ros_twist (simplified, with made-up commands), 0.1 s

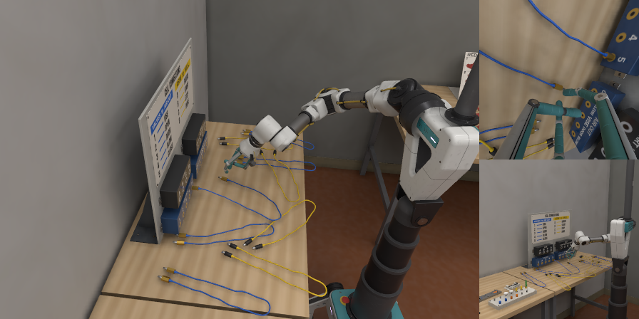R 604 -355 63, 45 -22 -87, 77 -39 50, 35, tips 0 41 169, 14 8 199, -14 8 199. Base. Camera 672 849 1052, -7 -79 -61, -100 6 3

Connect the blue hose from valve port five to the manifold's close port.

twist: {linear: {x: 0.002, y: -0.002, z: -0.103}, angular: {x: 0.00, y: 0.00, z: 0.00}}
gripper: {position: 0.035}
thumb: {thumb_x: 0.000, thumb_y: 0.000, thumb_z: 0.000}
index: {index_x: 0.000, index_y: 0.000, index_z: 0.000}
middle: {middle_x: 0.000, middle_y: 0.000, middle_z: 0.000}
cmd_vel: {linear: {x: 0.000, y: 0.000}, angular: {z: 0.00}}
